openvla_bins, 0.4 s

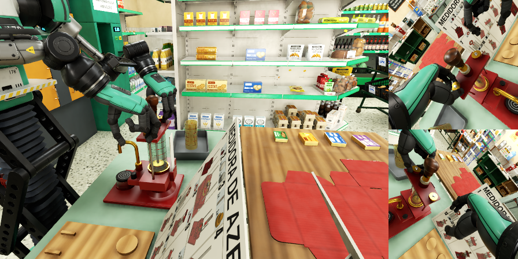R -137 20 502, 2 91 42, 95 -15 29, 44, tips 15 17 124, 24 76 125, 6 77 125, -10 40 66, -22 39 60. L -105 -40 690, 1 91 41, -80 -24 55, 12, tips 29 -31 123, 23 -64 125, 5 -53 121, -10 -43 56, -22 -41 51. Camera 1255, -1 -91 -41

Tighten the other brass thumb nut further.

128 128 128 128 128 128 118 128 128 128 128 128 128 128 128 128 128 128 128 128 128 128 128 128 128 128 128 128 22 139 165 149 130 107 138 128 122 132 128 128 128 128 128 128
